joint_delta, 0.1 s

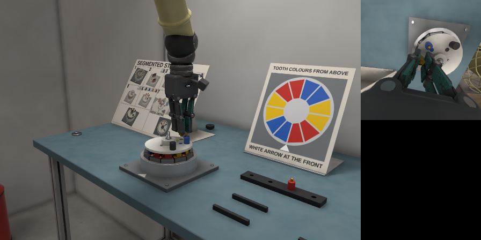R joints 142 13 10 111 -29 -35 123, 700 -227 117, 1 0 -100, -99 16 -1, 12. Torso joints 656. Base. Camera 92 -854 368, 67 70 -26, 72 -69 0

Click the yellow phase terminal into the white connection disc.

R496498500499501503501488 B500500500
